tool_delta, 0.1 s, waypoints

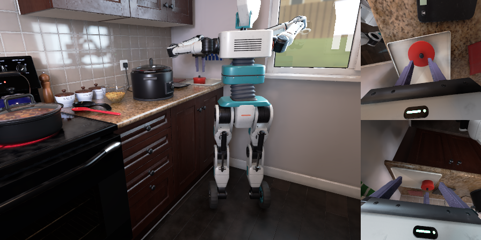R 444 142 1905, -54 77 34, -53 0 -85, 128. L 168 196 1998, 2 100 6, -82 -2 57, 49. Base. Camera 1226, -1 31 95, 100 3 0

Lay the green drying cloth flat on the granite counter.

R500500500501500501454 L482489484495484514500 B500500500
